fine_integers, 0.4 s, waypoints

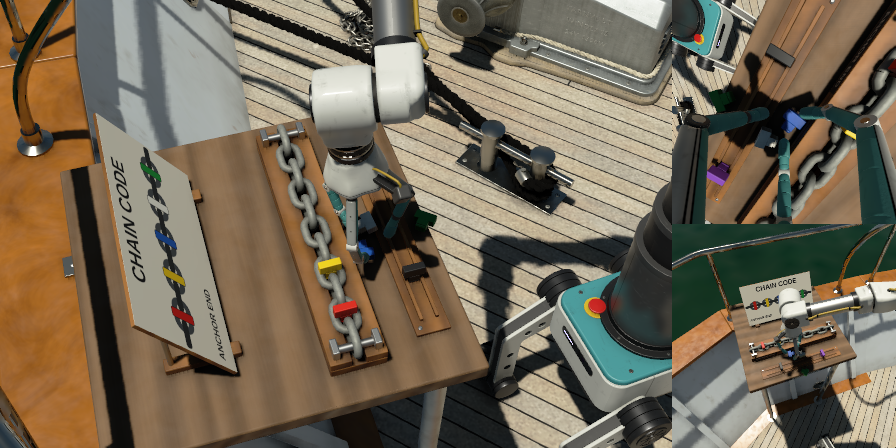R 571 -49 853, -13 0 -99, 99 -6 -13, 45, tips 0 -29 200, 25 15 199, -24 14 200. Base. Camera 882 696 1928, -20 -58 -79, -94 35 -1
57110,-4946,85321,-22216,-20869,1407,4457,0,-2868,19956,2517,1480,19924,-2426,1431,19959,0,0,0

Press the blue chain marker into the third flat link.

57162,-4981,83662,-22310,-20787,1281,4451,0,-2937,19953,2498,1478,19925,-2433,1443,19973,8,-2,-2
